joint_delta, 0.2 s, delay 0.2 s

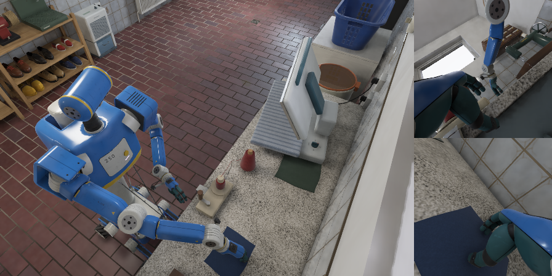R joints 69 7 -38 29 37 -50 16, 778 -6 18, -1 0 -100, 97 26 -1, 57, tips 15 11 124, 21 82 126, 4 83 125. L joints -18 32 -45 117 -111 -35 120, 416 80 5, 85 -24 -47, -45 13 -88, 68, tips 15 -5 124, 21 -88 126, 4 -88 125. Torso joints 626. Base. Camera 874 -344 1256, -36 52 -77, 83 55 -1

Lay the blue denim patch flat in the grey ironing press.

R505490503471504516489501t500500500i500500500 L501500501499501501500501t500500500i500500500m500499500 B500500500
